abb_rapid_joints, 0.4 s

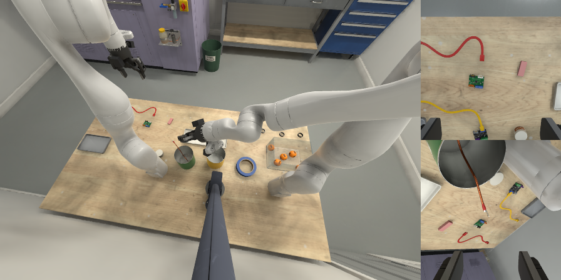R joints 57 10 -19 129 7 -7 139, 173 157 1058, 13 73 -67, -69 55 47, 52. L joints 28 14 62 92 -12 81 -145, 415 461 1137, 0 0 -100, 0 -100 0, 85. Camera -98 9 1605, 44 7 -90, 15 -99 0
T_ROB_R: MoveAbsJ [57.1,9.9,-19.2,129.4,6.8,-6.5,139.4], vmax, fine, tool0;
T_ROB_R: g_MoveTo 51.6;
T_ROB_L: MoveAbsJ [28.2,13.7,62.1,92.2,-12.2,81.4,-145.0], vmax, fine, tool0;
T_ROB_L: g_MoveTo 85.4;

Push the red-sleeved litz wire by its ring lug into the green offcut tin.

Stop;
